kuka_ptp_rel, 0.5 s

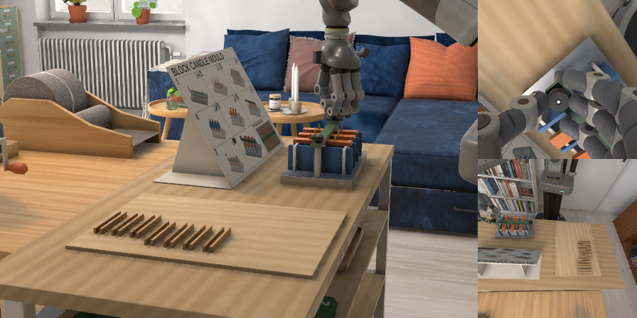R joints -10 54 -68 94 30 83 121, 541 -324 906, 0 0 -100, -82 58 0, 21, tips 0 -21 176, 30 14 176, 0 23 179, -30 14 176. Torso joints 696. Camera -26 1428 1264, 41 -87 -26, -90 -43 -1

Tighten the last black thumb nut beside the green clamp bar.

PTP_REL {A1 -0.09, A2 -0.09, A3 0.00, A4 0.19, A5 0.28, A6 -0.40, A7 -0.14}
GRIP(28.5)
SET_thumb({thumb_x 0.0, thumb_y -14.4, thumb_z 3.4})
SET_index({index_x 0.0, index_y 4.5, index_z 0.0})
SET_middle({middle_x 0.0, middle_y 15.4, middle_z 3.3})
SET_ring({ring_x 0.0, ring_y 4.5, ring_z 0.0})
